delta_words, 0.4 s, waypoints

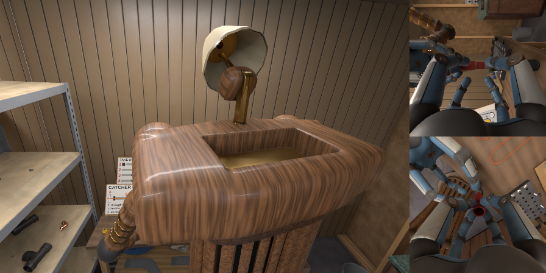R 73 894 931, 0 100 1, 99 0 11, 21, tips 0 -19 178, 23 -3 178, 5 21 178, -17 2 177. L 28 957 927, 100 0 7, 5 71 -70, 57, tips 0 38 178, 39 0 179, -1 -39 179, -38 0 179. Base. Camera 1127, 2 39 92, 100 -5 0

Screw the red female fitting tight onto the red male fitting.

R up 1 tipaway 0 close 15t499524485i463502475m495464476r529498479 L right 0 open 1t500500500i500500500m500500500r500500500 B500500500
